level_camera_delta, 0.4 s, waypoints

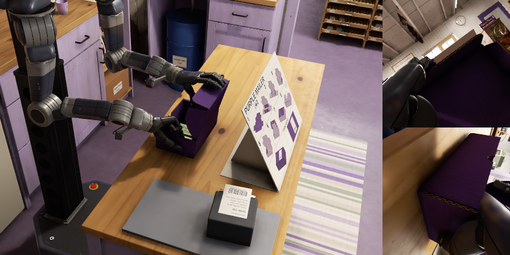R -2 876 1098, 73 56 -40, 40 13 91, 4, tips 14 37 123, 22 57 124, 6 55 123, -10 43 56, -22 42 51. L 88 757 1200, 64 63 -44, -52 77 37, 96, tips 16 37 106, 22 -129 107, 4 -130 108, -13 -131 104, -30 -124 84. Base. Camera 1810, 2 59 81, 100 -4 0

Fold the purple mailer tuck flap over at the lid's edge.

R500509501500499500496t504526489i499488495m499491495r500500500l501499501 L516520492491500490500i500500500m500500500r500499500l499498498 B500500500
